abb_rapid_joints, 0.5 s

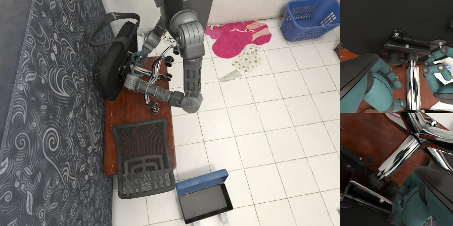R joints -20 11 -55 122 -39 -73 -92, 308 -16 720, 91 -28 -32, -14 51 -85, 0, tips 18 38 107, 19 51 108, 7 45 63, -10 43 56. L joints 2 41 -35 115 64 -73 33, 287 93 697, -69 -38 -62, -73 42 55, 22, tips 15 -28 124, 21 -66 126, 4 -66 125, -12 -66 122. Torso joints 273. Base. Camera 322 794 1839, -12 -32 -94, -95 32 1
T_ROB_R: MoveAbsJ [-20.3,11.0,-54.8,122.2,-39.3,-72.8,-92.4], vmax, fine, tool0;
T_ROB_R: g_MoveTo 0.0;
T_ROB_R: Set_thumb [17.6,37.9,106.5];
T_ROB_R: Set_index [19.4,51.2,108.4];
T_ROB_R: Set_middle [6.6,45.1,62.9];
T_ROB_R: Set_ring [-9.9,43.3,55.6];
T_ROB_L: MoveAbsJ [2.2,41.0,-35.5,115.0,64.2,-73.2,32.8], vmax, fine, tool0;
T_ROB_L: g_MoveTo 22.3;
T_ROB_L: Set_thumb [15.2,-28.5,124.3];
T_ROB_L: Set_index [21.0,-65.6,125.7];
T_ROB_L: Set_middle [4.1,-66.0,125.2];
T_ROB_L: Set_ring [-12.4,-66.2,121.7];
Set_torso [273.2];
Set_base [0.0,0.0,0.0];

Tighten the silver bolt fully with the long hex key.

T_ROB_R: MoveAbsJ [-19.6,10.5,-54.7,122.3,-38.0,-74.7,-93.7], vmax, fine, tool0;
T_ROB_R: Set_thumb [20.3,56.2,93.5];
T_ROB_R: Set_index [22.3,36.3,97.6];
T_ROB_R: Set_middle [6.6,45.2,63.8];
T_ROB_L: Set_thumb [15.2,-28.2,124.4];
T_ROB_L: Set_index [20.9,-65.6,125.8];
T_ROB_L: Set_middle [4.1,-65.7,124.4];
T_ROB_L: Set_ring [-12.5,-65.6,121.7];
Set_base [0.0,-0.1,0.0];
